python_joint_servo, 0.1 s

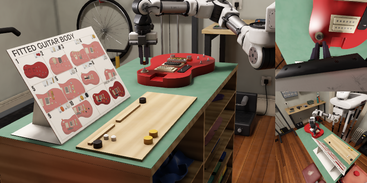R joints 52 108 -80 101 -70 95 125, 722 19 973, -1 1 -100, -95 -30 0, 12. Torso joints 550. Base. Camera 70 1304 1335, 45 -83 -32, -89 -46 -5
arm.servo_j([0.902, 1.891, -1.399, 1.769, -1.213, 1.666, 2.178])
arm.gripper.move(0.012)
torso.move(0.550)
base.move(0.000, 0.000, 0.000)

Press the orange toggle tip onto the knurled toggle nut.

arm.servo_j([0.916, 1.878, -1.413, 1.757, -1.237, 1.661, 2.146])
arm.gripper.move(0.007)
